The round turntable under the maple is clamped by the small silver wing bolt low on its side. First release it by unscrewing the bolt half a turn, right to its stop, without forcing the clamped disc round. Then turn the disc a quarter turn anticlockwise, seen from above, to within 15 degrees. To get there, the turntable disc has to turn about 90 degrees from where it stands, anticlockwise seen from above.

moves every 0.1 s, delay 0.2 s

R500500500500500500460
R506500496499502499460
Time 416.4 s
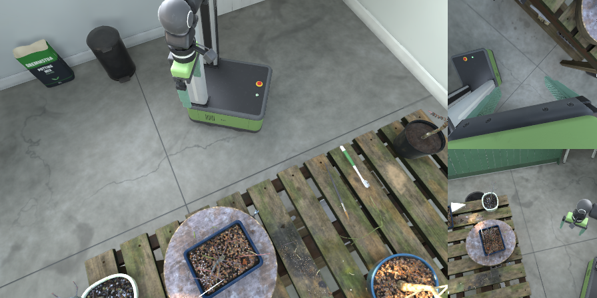C568 R471659366500600500479500402110e478592390

R515500490497506497460
R527499481494511495460
R537498473492516494460
R542497467490518492464
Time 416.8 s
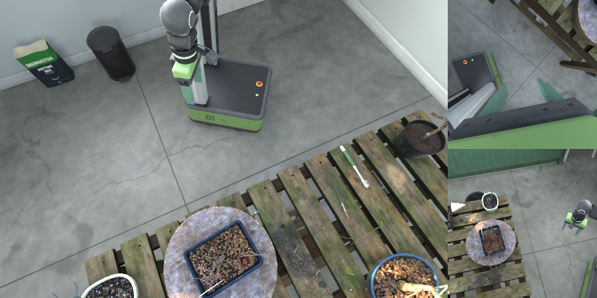C568 R475659363503600497473498404060e480592389

R544496464489520492500
R542494463489520491500
R541493462489520491500
R539491462489520491500
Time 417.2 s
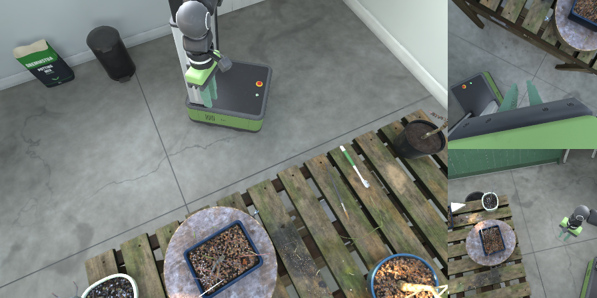C568 R490658351509598484452490413024e489592387

R537490462488520491500
R534489462488520491500
R532488462488520491500
R530487462489520491500
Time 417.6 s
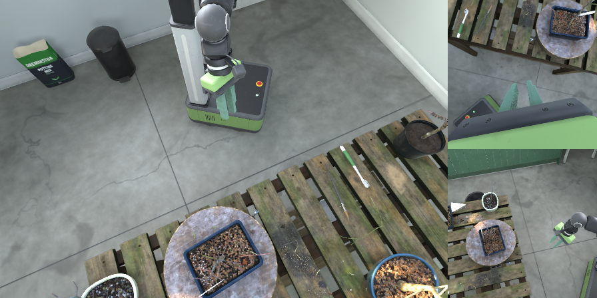C568 R503655338514594468431486429024e497592384

R529486463489520491500
R526485464489520492500
R524484464488520492500
R522483465488520492500
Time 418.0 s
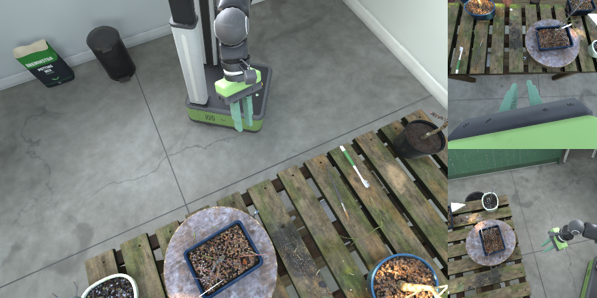C568 R513650325514587453415486450024e506592382

R520483466489519491500
R518482468489519491500
R516482469489520491500
R515481470489520492500
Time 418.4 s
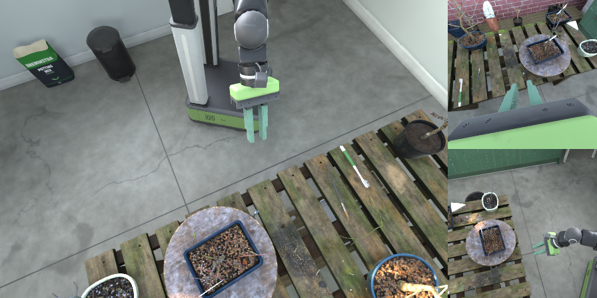C568 R520645314509579440404491473024e515592379

R513481471488520492500
R511481473488520492500
R510481475488520491500
R508481477489520491500
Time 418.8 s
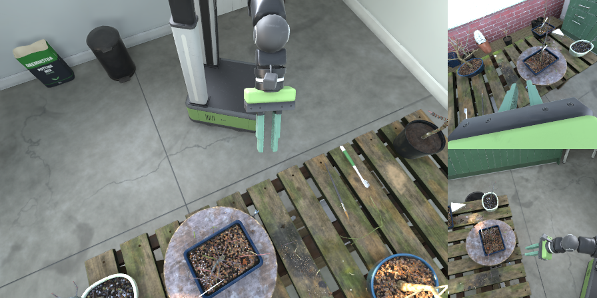C568 R525639303500570429400498498024e524592376

R508481479489520491500
R506481481489520492500
R505481483489520492500
R504481485488520492500
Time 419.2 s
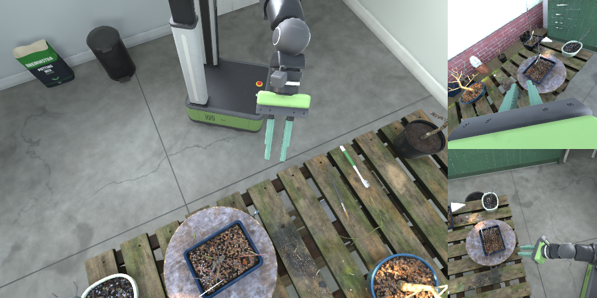C568 R528633296489561421403510521024e532592373

R503482487489520491500
R502483490489520491500
R502484492489520491500
R502485494490519492500
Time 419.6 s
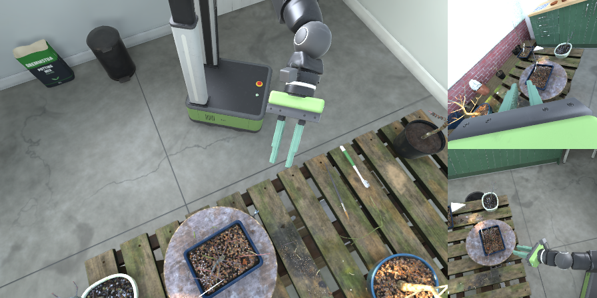C568 R529627291476552418412524541024e541592371

R501488496491516494500
R501492498494511496500
R500495499496506497500
R500497500498503499500
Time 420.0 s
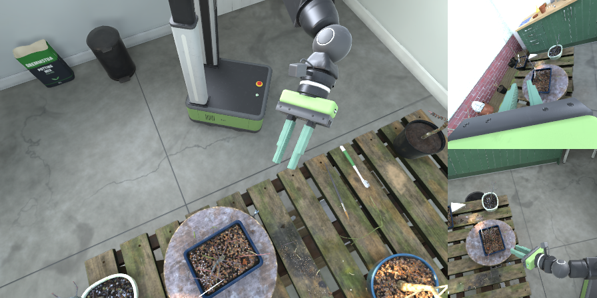C568 R530623290464546419424536554024e549592368

hold
hold
hold
R500501500
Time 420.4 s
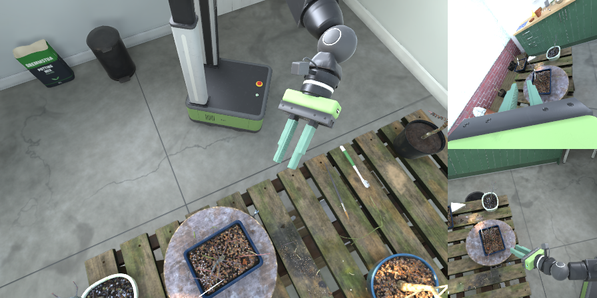C568 R529622290462545419426537556024e550592368

R500502500
R500506500e500505499
R500510500e500510500
R500515500e500514499
R500519500e500519499
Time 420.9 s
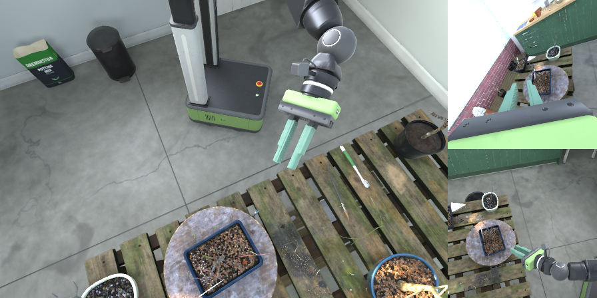C568 R529624290462545419426537556024e550593368

R500523500e500523499
R501527500e500525499
R501531500e500527498
R501535500e500528497
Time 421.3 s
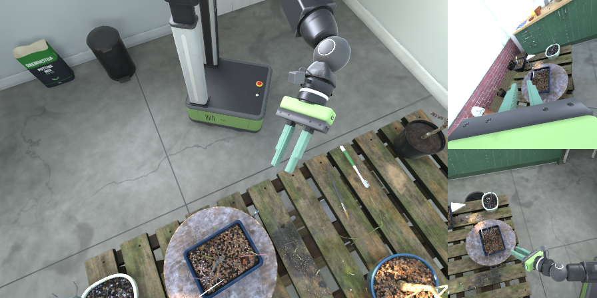C568 R529631290462545419426537556024e550601368

R500534500e499528497
R500532500e499528498
R500532500e500528499
R500531500e500528499
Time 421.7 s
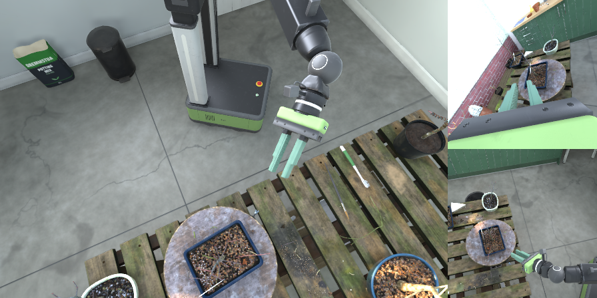C568 R529642290462546420426537556024e549611368

R500530500e500528499
R500530500e500528499
R500530500e500528499
R500530500e500528499
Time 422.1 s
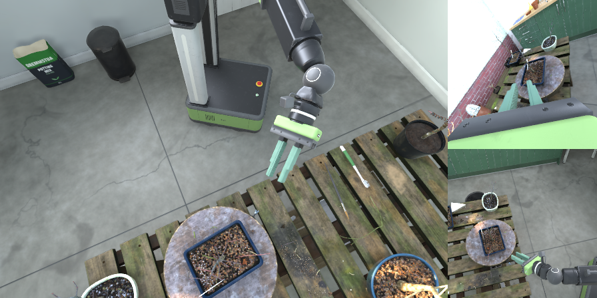C568 R529652290462547420426537556024e549621368

R500530500e500528499
R500531500e500528499
R500531500e500528499
R500531500e500528499
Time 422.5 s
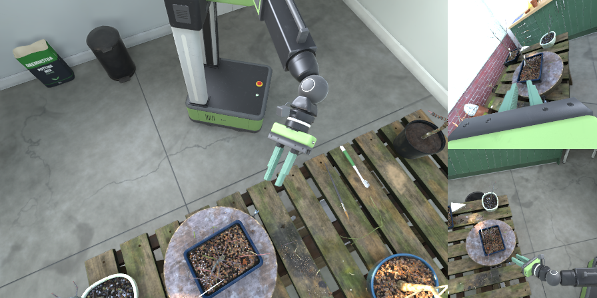C568 R529662290462546420426537556024e549631368

R500531500e500528499
R500531500e500528499
R501531500e500528499
R501531500e500528499
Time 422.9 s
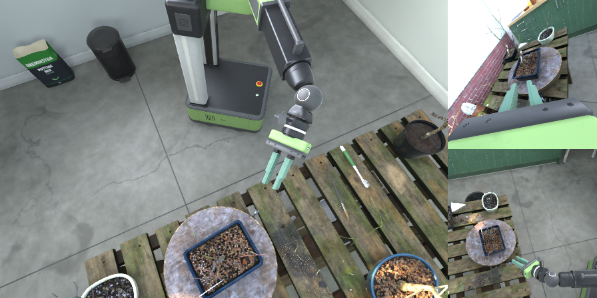C568 R529672290462547420426537556024e549641368

R501531500e500528499
R500530500e500528499
R500531500e500528499
R500530500e500528499
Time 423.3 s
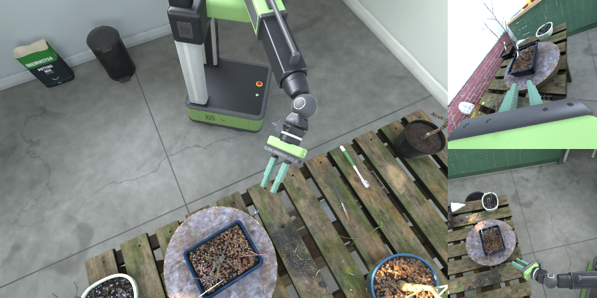C568 R530682290462547420426537556024e549651368

R500530500e500528499
R500531500e500528499
R500530500e500528499
R500531500e500528499
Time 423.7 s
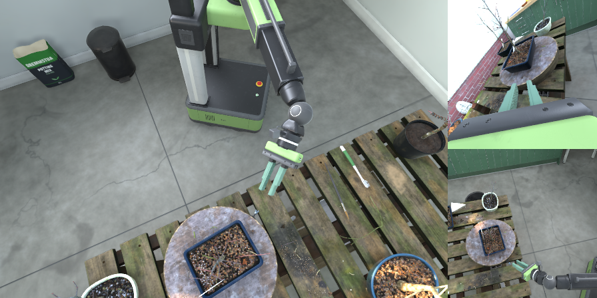C568 R529692290462547420426537556024e549661368

R500531500e500528499
R500530500e500528499
R500528500e500528500
R500525500e501528501
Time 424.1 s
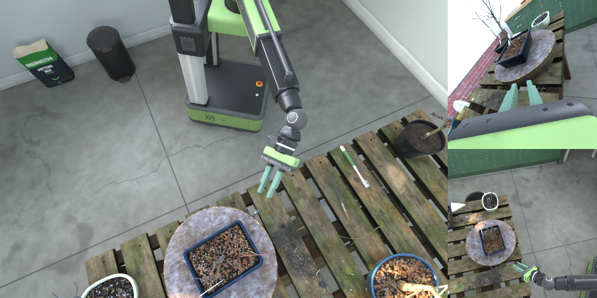C568 R529702290462547420426537556024e549671368

R501521500e501524501
R501516500e501518500
R501510500e501511500
R500505500
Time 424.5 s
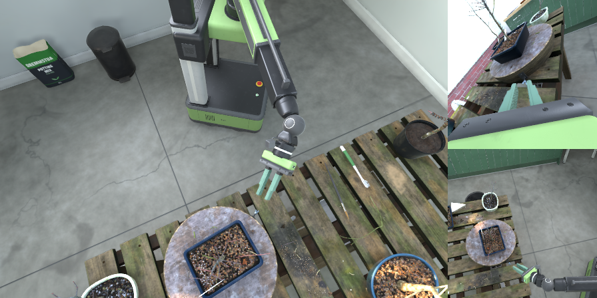C568 R529710290462545419426537556024e550680368

hold
hold
R494502494501500499500
R488505488502500498500
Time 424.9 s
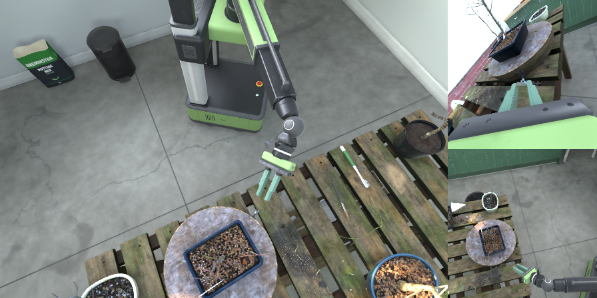C568 R529711290462545419426537556024e550681368

R482507483503499498500
R480508481503499498500
R483507484503499498500
R486505487502499498500
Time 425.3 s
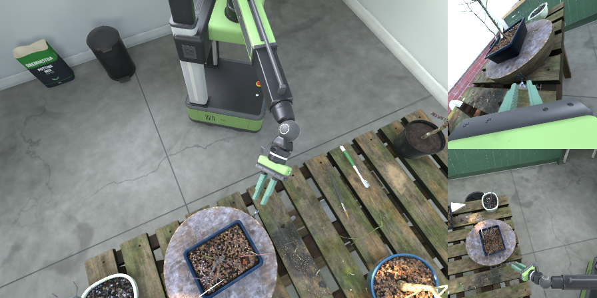C568 R524713285463548420426537556024e545681363

R491503491
R495502494501499499500
R498504496502499499500
R500506497502499498500
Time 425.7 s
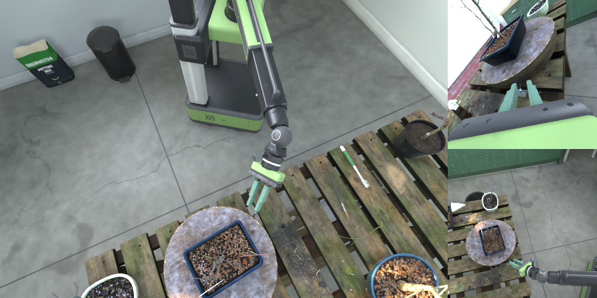C568 R521715281465550421426537556024e540681358

R501506497503499498500
R502506497503499498500
R503506497503499500500
R504506496504499502500
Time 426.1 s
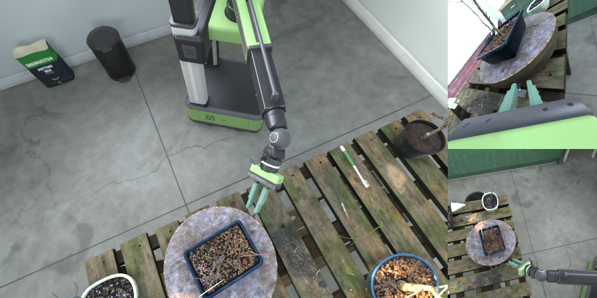C568 R521716280467553422426537556024e539681357

R504507496507500507500
R504506497509500512500
R503505498511500515500
R502505499512500516500
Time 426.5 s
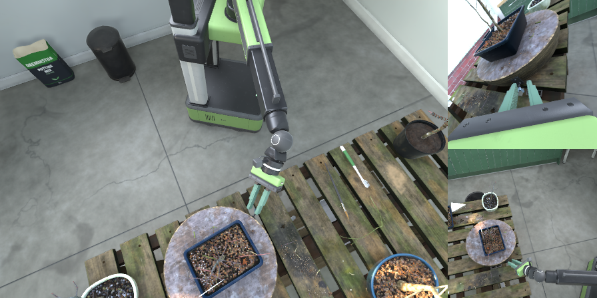C568 R522718279464556425424529558024e542681354

R502505500513500516500
R501505500512501514500
R501503500508501510500
R502500499504501506500
